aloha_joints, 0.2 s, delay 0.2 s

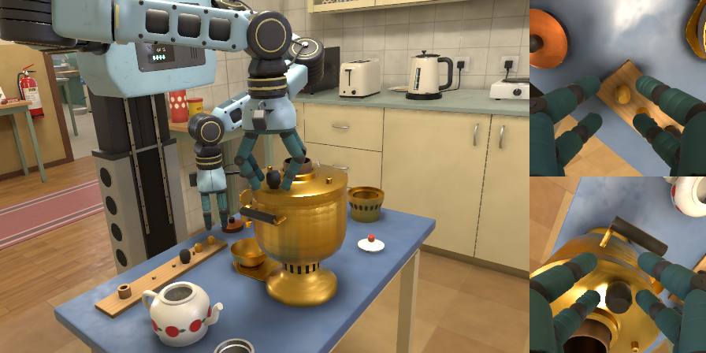R joints 93 34 -101 90 -87 80 24, 509 -138 257, 0 0 -100, -86 -51 0, 32, tips 19 -24 131, 19 24 131, -19 24 131, -19 -24 131. L joints 70 5 -119 107 -121 69 74, 237 -32 70, 0 0 -100, 77 -64 0, 28, tips 19 22 131, 19 -22 131, -19 -22 131, -19 22 131. Torso joints 732. Base. Camera 910 -620 476, -62 72 -33, 77 64 -6
[1.217, 0.084, -2.077, 1.874, -2.105, 1.209, 1.291, 0.25, 0.019, 0.022, 0.131, 0.019, -0.022, 0.131, -0.019, -0.022, 0.131, -0.019, 0.022, 0.131, 1.624, 0.598, -1.768, 1.567, -1.522, 1.403, 0.424, 0.28, 0.019, -0.024, 0.131, 0.019, 0.024, 0.131, -0.019, 0.024, 0.131, -0.019, -0.024, 0.131, 0.732, 0.000, 0.000, 0.000]

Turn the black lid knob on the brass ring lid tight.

[1.216, 0.084, -2.078, 1.872, -2.106, 1.207, 1.291, 0.25, 0.019, 0.022, 0.131, 0.019, -0.022, 0.131, -0.019, -0.022, 0.131, -0.019, 0.022, 0.131, 1.613, 0.537, -1.756, 1.509, -1.532, 1.406, -0.540, 0.28, 0.019, -0.024, 0.131, 0.019, 0.024, 0.131, -0.019, 0.024, 0.131, -0.019, -0.024, 0.131, 0.733, 0.000, 0.000, 0.000]
